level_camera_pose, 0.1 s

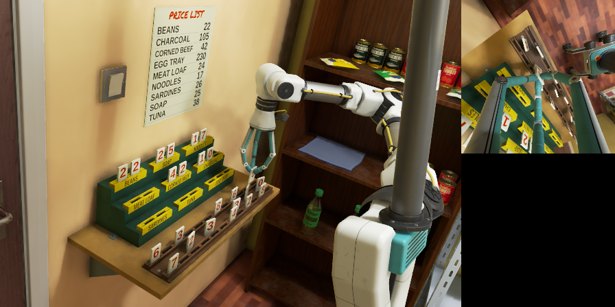R 172 596 1169, 1 100 -1, -1 -1 -100, 1, tips 0 -5 198, 9 5 199, -4 2 199. Base. Camera 711, 7 43 90, 99 -17 0
R543649542501600499499499400001t500500500i500500500m500500500 B500500500

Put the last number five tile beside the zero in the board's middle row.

R530642553502600498499498400007t500512495i483490493m517490492
